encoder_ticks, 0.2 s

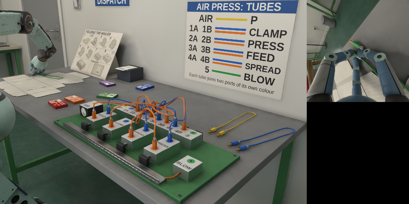R joints -31 77 41 54 45 83, 560 539 1, -1 71 -70, 1 -70 -71, 13, tips 0 -19 147, 11 1 144, -14 1 146. Torso joints 292. Base. Camera -435 -1025 406, 79 51 -34, 54 -84 0
1693,2924,2514,2666,2558,2996,13,0,-19,147,11,1,144,-14,1,146,292,0,0,2048

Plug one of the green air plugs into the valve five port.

1692,2929,2509,2665,2559,2998,11,0,-19,147,7,-1,143,-14,3,148,292,0,0,2048
